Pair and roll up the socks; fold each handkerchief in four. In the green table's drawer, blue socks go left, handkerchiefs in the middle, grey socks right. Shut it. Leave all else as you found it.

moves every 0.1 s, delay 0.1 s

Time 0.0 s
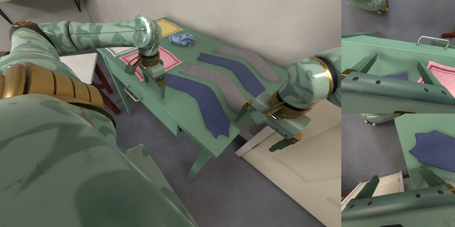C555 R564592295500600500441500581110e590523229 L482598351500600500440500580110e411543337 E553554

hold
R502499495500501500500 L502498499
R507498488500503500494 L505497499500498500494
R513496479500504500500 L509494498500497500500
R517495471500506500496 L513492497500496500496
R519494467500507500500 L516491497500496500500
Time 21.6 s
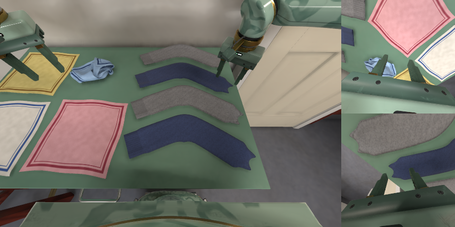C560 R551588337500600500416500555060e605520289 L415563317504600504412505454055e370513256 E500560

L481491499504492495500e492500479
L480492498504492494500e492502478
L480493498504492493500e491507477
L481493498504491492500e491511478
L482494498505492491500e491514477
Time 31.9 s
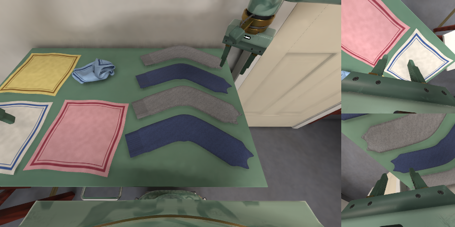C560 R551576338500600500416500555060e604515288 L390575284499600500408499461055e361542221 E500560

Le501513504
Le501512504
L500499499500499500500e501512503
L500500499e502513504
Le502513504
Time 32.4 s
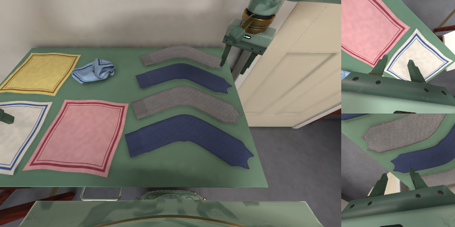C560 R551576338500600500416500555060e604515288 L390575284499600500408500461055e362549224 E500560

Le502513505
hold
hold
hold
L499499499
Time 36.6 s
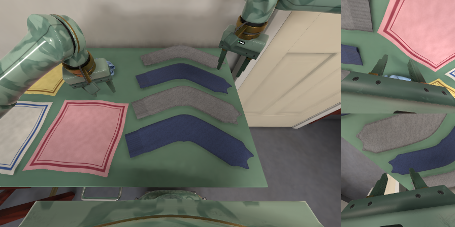C560 R550582340500600500416500555057e603518290 L443593327495599515405500468055e389564280 E500560

R497511503 L527502519497498498500e523495522
R497510503 L527502519497499498500e524495521
R497511503 L526501519497499498500e527499519
R498511503 L526502519497498498500e529501517
R498510503 L526502519497498499500e530501516
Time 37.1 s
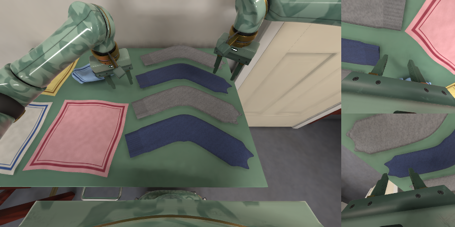C560 R549588342500600500416500555057e601521292 L457594338497600508406500465055e403562291 E500560

R497510503 L527502519497498499500
R497511503 L527502519497498498500
R498511503 L526502519497499498500
R498510503 L525502518498499498500
R498508503 L521502515498499498500
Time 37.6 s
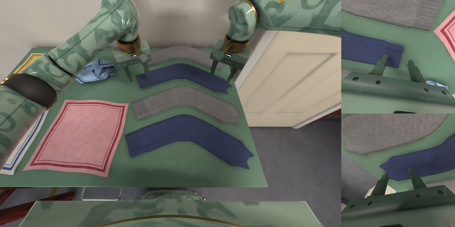C560 R547594344500600500416500555057e598525294 L471595348499600501407500462055e421561299 E500560

R498505502 L515501511499499499500
R499502500 L508500505
hold
hold
hold
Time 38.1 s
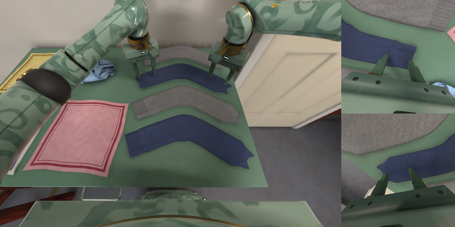C560 R547596344500600500416500555057e598526295 L475596351500600500408500461055e426560300 E500560

R500502500 L500501500
R499504500 L501504500
R498506500 L502506500e505508498
R498508500 L502508501
R499509500 L502509501
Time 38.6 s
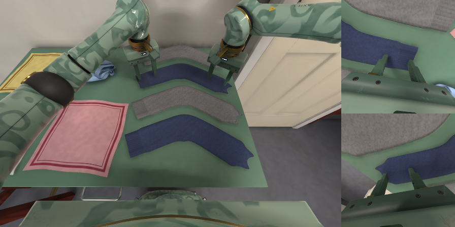C560 R546599345500600500416500555057e597527295 L476598351500600500408500461055e428563299 E500560

R499509501 L502509500
R499507501 L502506500
R499504500500500500497 L501504500
hold
L500503500
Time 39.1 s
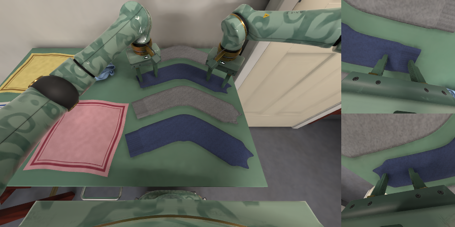C560 R546601345500600500416500555056e596529296 L476601352500600500408500461055e429564299 E500560

R499503500500499500496
hold
R500503499500500500503
hold
hold
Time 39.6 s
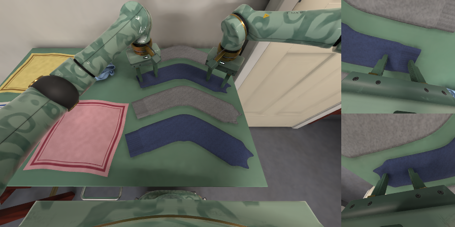C560 R546601345500600501416499555055e597529296 L476601352500600500408500461055e429564299 E500560

R499502500499500500490 L501502500500500499490
R498502501499500500490 L503501501500500499490
R497502501500500500490 L503501501500500500494
R498502501500500500490 L503501501500500500490
R497502502500499500490 L503501501
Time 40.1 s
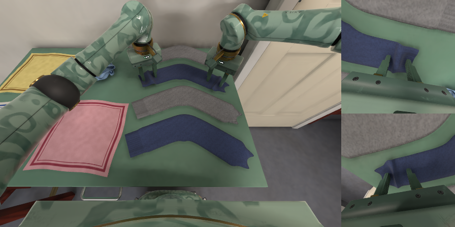C560 R545601346500600501416500555035e596529297 L477601352500600500408500461035e430564300 E500560

R497502502500500500494 L503501502500500500494
R497502501500500500500 L503501502
R497502501500500500490 L503501501500500500493
R497502501 L503501501
R497502502500500500494 L503501501500500499495
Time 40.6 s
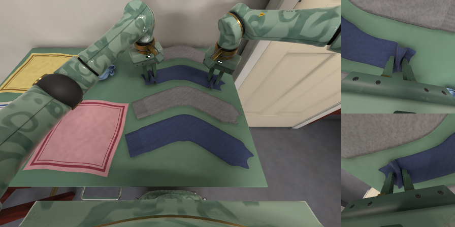C560 R543601347500600501416500555023e594529297 L479601353500600500408500461022e432563300 E500560

R497502502 L503501501
R497502501500500500494 L503501501500500500493
R497502501 L503501502
R498502501499500500494 L503501502500500500495
R497502502499500500494 L503501501500500500495
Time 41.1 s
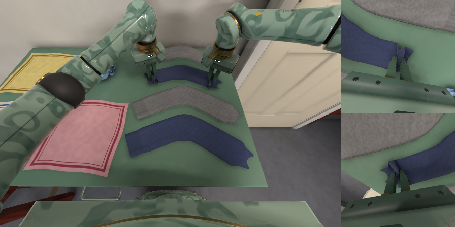C560 R542601348500600500416500555005e592529298 L480601354500600500408500461004e434563300 E500560

R497502502500500500500 L502501501
L502502501
hold
R499502500500500500490
hold
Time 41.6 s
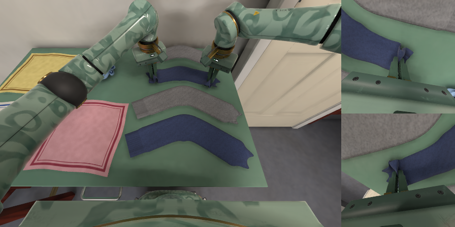C560 R541601348500600500416500555004e591529299 L481601354500600500408500461004e435563301 E500560

hold
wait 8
R499493498 L500492498
R499483496 L501482496
R499471493 L501471493
R498464490 L501464489
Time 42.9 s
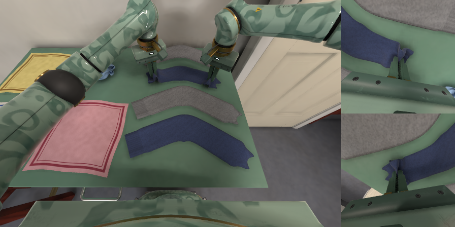C560 R541597347500600500416500555004e593525297 L482596353500600500408500461004e433559301 E500560

R498467487 L501467487
R498476484 L501475485
R498486481 L501485481
R498491477 L499491476
R498493473 L499494470
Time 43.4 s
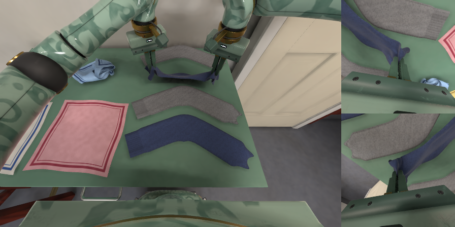C560 R540584339500600500416500555004e597518294 L482583345500600500408500461004e426551303 E500560

R498495469 L498494466
R497496465 L498495463e476484497
R497496462 L498496461e477483496
R497496460 L497496459e481488495
R497497460 L498496458e485491496
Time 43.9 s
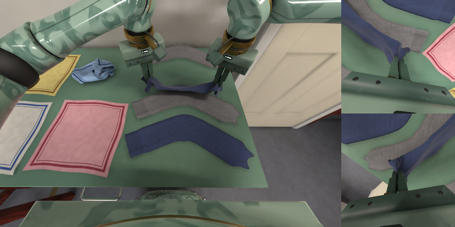C560 R538581321500600501416500555004e604516289 L481581326500600501408500461004e414544301 E500560

R497498460 L498498459e485486496
R497499462 L498499461e487485497
R498501464 L499500463
R498505466 L500504465e493493498
R499510468 L500510467e494494498
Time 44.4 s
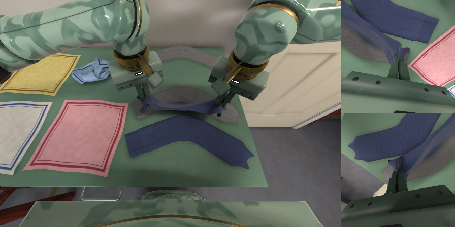C560 R537581301501600501416500555004e608517286 L480581306500600501408500461004e409538299 E500560

R500514469 L500515468499500499500
R501514474 L500514474
R500511482 L500511482
R500506490 L500506490
hold
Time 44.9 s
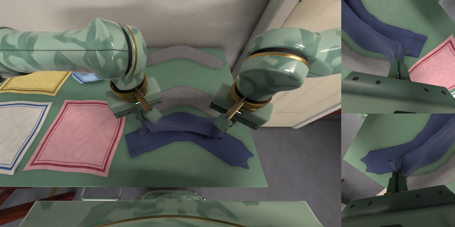C560 R537588288501600500416500555004e608520287 L480588293501600500408501461004e408540299 E500560

hold
hold
L500500499
R500501499500499501500
R500503497499499502500 L500503497498500500500
R500506494497500502500 L501506494497500499500
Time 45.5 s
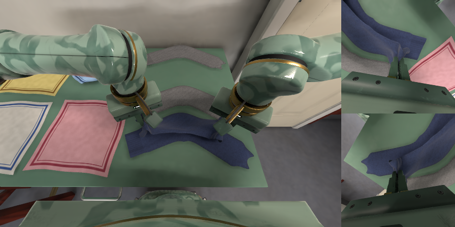C560 R537589288499600499416500554004e609521286 L480588292501600499408500461004e408541299 E500560

R500509492496500503500 L501509491495500498500
R500511490495500503500 L500511490494500497500
R501512490494500504500 L500512490494500497500
R500513491494500504500 L500513491494500497500
R500513491494500504500 L500513492494500497500
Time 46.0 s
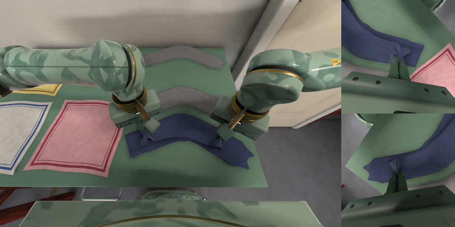C560 R537595283493599490416500554004e612528285 L480594288505599488408500461004e405548296 E500560

R499513492494500504500 L499513492494500498500e495519493
R499510494496500503500 L499510494495500498500
R500507496497500502500 L500507496496500498500
hold
L500501499500500500500
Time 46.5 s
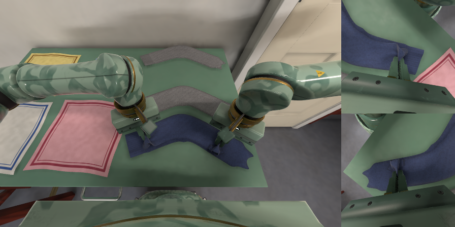C560 R537600281489598483416500555004e614532283 L480599285509598480408500461004e403555294 E500560

hold
hold
R502501498500500500510 L498500499500500500510
R504501497500500500521 L496501497500500500520
R505501496 L495501497
